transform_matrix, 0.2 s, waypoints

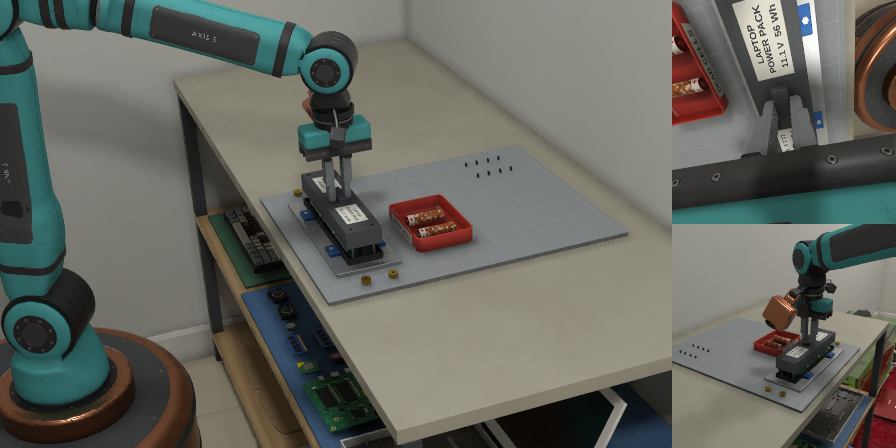R 605 -113 89, 0 0 -100, -97 -25 0, 15. Camera 541 -1786 898, 3 89 -46, 100 -7 -7
matrix: 0.247 -0.969 -0.003 0.605 -0.969 -0.247 0.001 -0.113 -0.001 0.003 -1.000 0.089; gripper: 0.015

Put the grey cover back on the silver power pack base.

matrix: 0.247 -0.969 -0.002 0.605 -0.969 -0.247 0.001 -0.113 -0.001 0.002 -1.000 0.087; gripper: 0.009
